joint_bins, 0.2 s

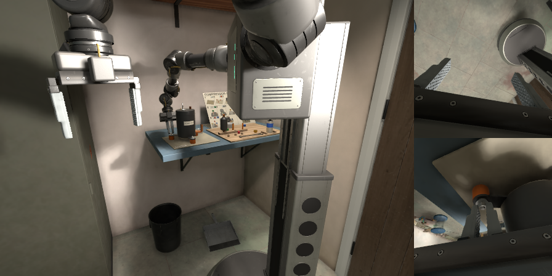R joints 97 30 142 66 66 39 68, 454 -522 58, -17 42 -89, -93 -36 1, 13. L joints 135 44 -126 133 -67 21 -53, 401 299 283, 0 0 -100, -73 -69 0, 110. Torso joints 797. Base. Camera 206 650 356, 2 -96 -28, -100 -1 -3

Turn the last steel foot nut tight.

128 129 128 129 129 128 127 64 128 128 128 128 128 128 128 255 128 128 128 128
